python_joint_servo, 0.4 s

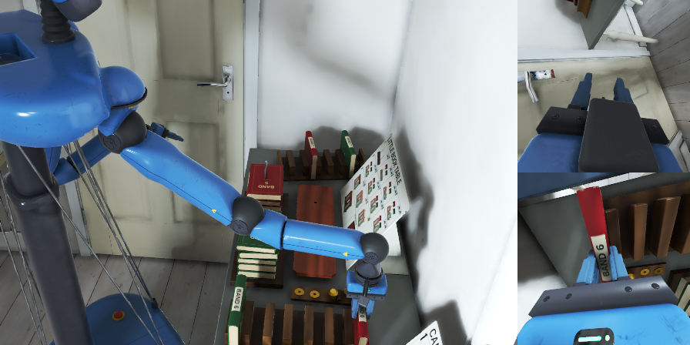R joints 51 53 40 0 -93 -101, 473 -709 111, -1 0 -100, -76 65 1, 24. L joints 4 -28 140 4 -57 -95, 430 228 158, 81 0 -58, -58 0 -81, 43. Torso joints 620. Base. Camera -314 -1332 1209, 48 67 -57, 82 -57 2
right.servo_j([0.896, 0.927, 0.693, -0.006, -1.624, -1.764])
right.gripper.move(0.024)
left.servo_j([0.078, -0.497, 2.438, 0.078, -0.992, -1.658])
left.gripper.move(0.043)
torso.move(0.620)
base.move(0.000, 0.000, 0.000)

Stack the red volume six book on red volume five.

right.servo_j([0.896, 0.923, 0.725, -0.006, -1.651, -1.764])
right.gripper.move(0.000)
left.servo_j([0.080, -0.498, 2.438, 0.081, -0.992, -1.661])
